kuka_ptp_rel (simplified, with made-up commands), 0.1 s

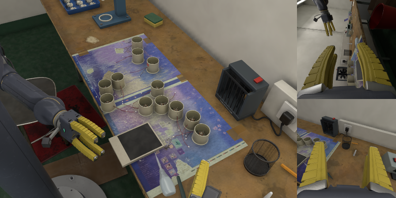R joints 9 41 -8 111 -118 46 -41, 621 -287 233, 75 61 -27, 63 -77 1, 110. L joints -21 18 -42 118 -140 1 -119, 317 -59 96, 70 -72 0, -15 -15 -98, 62. Camera 407 -488 772, 10 66 -74, 99 -14 0

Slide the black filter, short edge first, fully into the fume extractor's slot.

L: PTP_REL {A1 -0.20, A2 -0.17, A3 -0.67, A4 -2.30, A5 -1.06, A6 -2.91, A7 -1.03}
L: GRIP(61.0)
